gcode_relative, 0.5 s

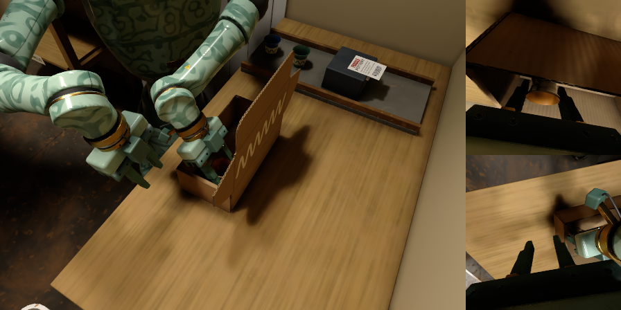R 612 -206 147, 10 27 -96, -59 79 16, 37. L 617 -50 51, 45 30 -84, -56 83 0, 51. Base. Camera 989 -213 669, -53 26 -81, 45 90 0

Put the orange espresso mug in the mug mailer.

T2 G91 G1 X-0.4 Y0.2 Z-9.1 A0.0 B0.0 C0.0 S65.8
